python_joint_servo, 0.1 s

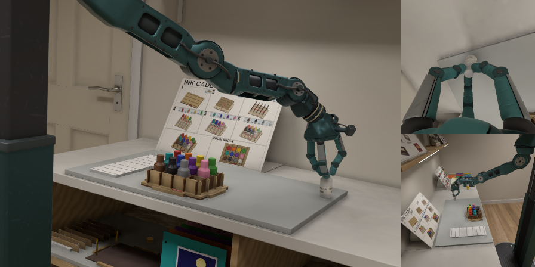R joints 36 55 27 -21 -31 -154, 612 -418 86, 16 -18 -97, -64 73 -24, 13, tips 0 -13 151, 14 8 151, -13 8 151. Torso joints 735. Base. Camera -732 -836 405, 84 51 -17, 53 -84 7
arm.servo_j([0.623, 0.964, 0.469, -0.374, -0.534, -2.683])
arm.gripper.move(0.013)
arm.move_thumb(0.000, -0.013, 0.151)
arm.move_index(0.014, 0.008, 0.151)
arm.move_middle(-0.013, 0.008, 0.151)
torso.move(0.735)
base.move(0.000, 0.000, 0.000)

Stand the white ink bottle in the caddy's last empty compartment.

arm.servo_j([0.623, 0.938, 0.557, -0.340, -0.590, -2.722])
arm.gripper.move(0.030)
arm.move_thumb(0.000, 0.017, 0.131)
arm.move_index(-0.022, -0.013, 0.119)
arm.move_middle(0.023, -0.013, 0.119)
